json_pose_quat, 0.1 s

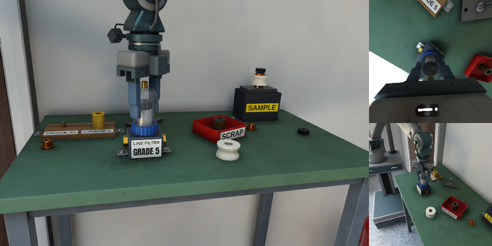R 593 293 100, 1 0 -100, 62 78 0, 48. Camera 605 -289 266, 12 94 -32, 99 -11 5
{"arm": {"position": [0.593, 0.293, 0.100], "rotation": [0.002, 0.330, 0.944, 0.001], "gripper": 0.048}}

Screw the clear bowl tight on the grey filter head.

{"arm": {"position": [0.591, 0.293, 0.100], "rotation": [0.001, 0.552, 0.834, -0.004], "gripper": 0.038}}
